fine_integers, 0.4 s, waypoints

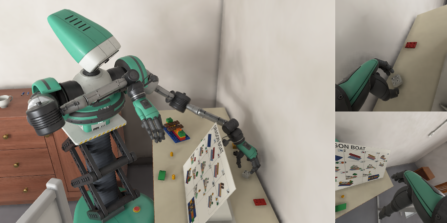R 428 41 1074, 0 0 -100, 100 0 0, 96, tips 15 -12 123, 21 106 124, 4 106 125, -13 107 122, -28 104 102. L 611 447 767, 0 0 -100, -96 -27 0, 47, tips 15 -16 124, 24 -77 125, 6 -78 125, -10 -40 66, -22 -39 60. Base. Camera 1185 -509 1700, -67 55 -50, 65 76 -2
42832,4078,107351,22201,22200,-69,9600,1494,-1203,12307,2111,10564,12424,395,10633,12532,-1255,10668,12163,-2815,10436,10223,61113,44722,76684,-25004,19013,-32,4661,1475,-1585,12416,2403,-7732,12536,617,-7759,12538,-973,-4008,6643,-2172,-3866,5986,0,0,0

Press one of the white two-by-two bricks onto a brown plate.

42835,4079,107340,22201,22201,-70,9600,1492,-1200,12307,2112,10562,12425,393,10631,12533,-1256,10666,12164,-2815,10434,10224,61657,44882,75836,-24953,19079,-27,3804,1524,-2035,12366,2353,-7482,12486,617,-7509,12488,-973,-4008,6493,-2114,-3912,5884,23,9,-3
